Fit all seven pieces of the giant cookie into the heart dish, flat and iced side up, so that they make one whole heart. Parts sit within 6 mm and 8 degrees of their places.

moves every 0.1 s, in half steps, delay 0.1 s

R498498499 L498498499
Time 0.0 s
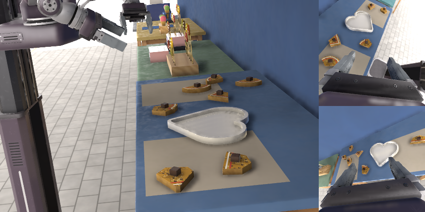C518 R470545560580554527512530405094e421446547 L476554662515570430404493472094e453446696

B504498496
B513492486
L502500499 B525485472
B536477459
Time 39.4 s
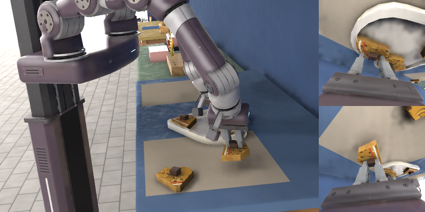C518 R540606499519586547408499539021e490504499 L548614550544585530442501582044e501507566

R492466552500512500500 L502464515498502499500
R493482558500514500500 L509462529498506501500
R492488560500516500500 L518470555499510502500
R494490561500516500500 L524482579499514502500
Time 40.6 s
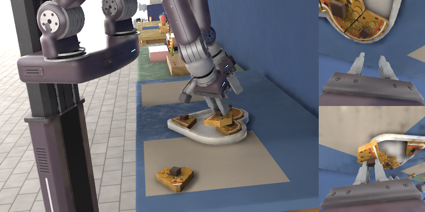C518 R536599535533587537426500567021e490485522 L561603604546588512474501597044e518485604

R493496558502516499500e503490542 L510496615500524500500
R491498558502514499500e507492541 L508496614500522500500
R491502558500514500500e503496544 L506498616502522501500e516496608
R491502556500516500500e500500529 L502500616502524501500e510500608
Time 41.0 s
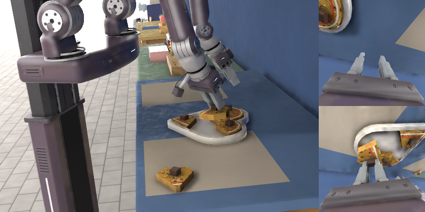C518 R535599547537587533433500575021e491483532 L563603628547588504490501600044e521484627

R491502556500516500500 L500500616502524501500
R491504558500516500500 L498502615502522501500
R491504558500516500500 L493504616500522500500
R489504557502516501500 L491504616501522498500
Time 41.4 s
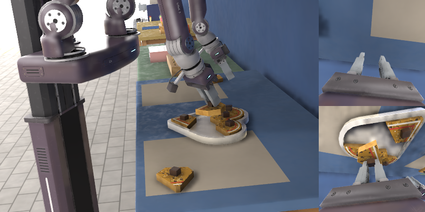C518 R534600557541587529442500581021e490483540 L563604650546589497505501600044e521485645

R491504558502514499500 L489504615501524498500
R491504556501514498500 L486506614502524499500
R489506555500516500500 L481506615502522499500
R489504555500516500500e474512551 L481506615501522498500
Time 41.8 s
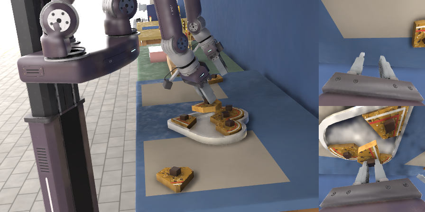C518 R532602571544587524452500588021e488485554 L560606679546588489524500597044e517489673

R491504556501516498500 L477506616501524498500
R490504553502514499500 L473506613501524496500
R490514543502512501500 L474512603501520496500
R493526533500510500500 L474520588501518498500
